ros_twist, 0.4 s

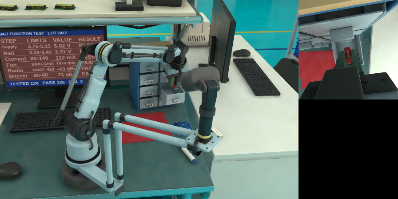R 520 -5 155, 27 29 -92, 83 -56 7, 17. Camera -515 -693 827, 67 53 -52, 63 -78 2

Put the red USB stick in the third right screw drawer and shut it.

twist: {linear: {x: 0.009, y: 0.012, z: -0.045}, angular: {x: 0.00, y: 0.00, z: 0.00}}
gripper: {position: 0.000}
